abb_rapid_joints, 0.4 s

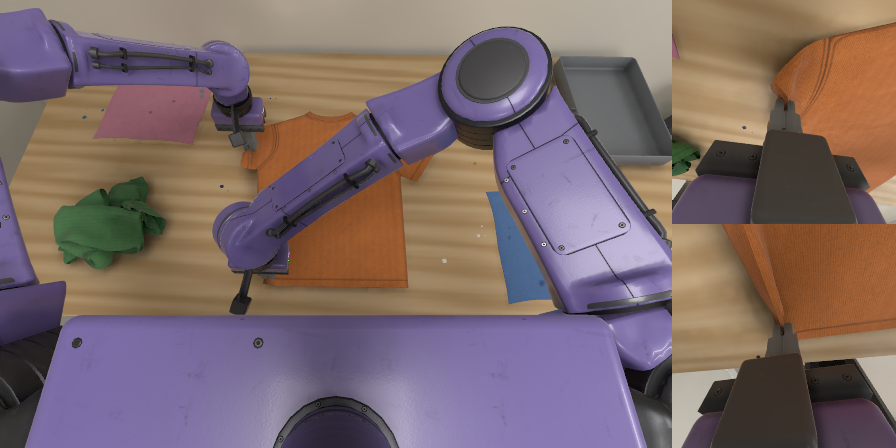R joints 99 -13 62 103 -71 -66 133, 257 134 29, 0 6 -100, -1 -100 -6, 3. L joints 110 27 40 87 -49 -63 61, 547 195 46, 0 3 -100, -1 -100 -3, 3. Torso joints 741. Base. Head 0 68. Camera 107 0 652, 37 0 -93, 0 -100 0
T_ROB_R: MoveAbsJ [99.2,-13.3,62.4,103.0,-70.7,-66.0,132.7], vmax, fine, tool0;
T_ROB_R: g_MoveTo 3.4;
T_ROB_L: MoveAbsJ [109.8,26.7,40.2,86.7,-49.4,-63.2,60.9], vmax, fine, tool0;
T_ROB_L: g_MoveTo 3.3;
Set_torso [741.1];
Set_base [0.0,0.0,0.0];
Set_head [0.0,68.0];

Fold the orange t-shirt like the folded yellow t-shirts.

T_ROB_R: MoveAbsJ [99.2,-4.7,63.2,112.1,-82.3,-59.2,135.3], vmax, fine, tool0;
T_ROB_R: g_MoveTo 3.6;
T_ROB_L: MoveAbsJ [113.3,20.3,41.7,86.5,-45.9,-70.0,68.4], vmax, fine, tool0;
T_ROB_L: g_MoveTo 3.5;
Set_torso [743.2];
Set_base [0.1,0.0,0.0];
